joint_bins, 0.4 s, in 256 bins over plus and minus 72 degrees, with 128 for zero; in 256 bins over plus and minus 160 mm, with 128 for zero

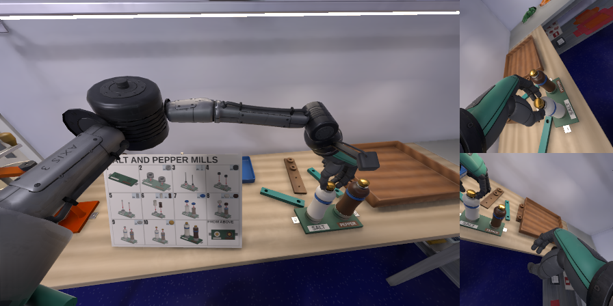R joints 104 116 -76 127 92 -74 13, 342 -444 271, -1 0 -100, 100 -1 -1, 28, tips 15 25 125, 24 68 125, 7 68 125, -10 40 66, -22 39 60. L joints 105 7 -99 85 90 -48 20, 460 -182 180, -1 0 -100, -47 88 0, 27, tips 16 -26 124, 24 -68 126, 6 -67 125, -10 -43 57, -22 -42 51. Torso joints 289. Base. Camera 122 20 508, 77 19 -60, 22 -98 -2

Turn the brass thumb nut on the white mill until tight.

128 128 127 128 128 129 128 72 128 128 128 128 128 128 128 128 128 128 128 128 128 128 128 131 113 128 129 93 87 225 73 127 128 128 128 128 128 128 127 128 128 129 132 129 130 133 129 128 128 128
